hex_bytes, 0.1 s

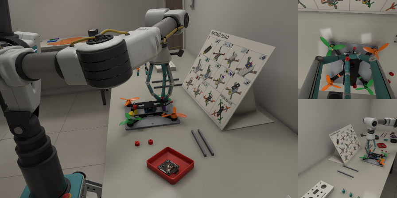R 25 370 798, 0 100 0, -30 0 -96, 10, tips 0 -11 199, 10 5 199, -10 6 199. Base. Camera 428, -3 42 91, 100 8 0

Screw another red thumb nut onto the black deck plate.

7FE7FF7FB8097F8ADDFFF800800800800800800800800800800800800
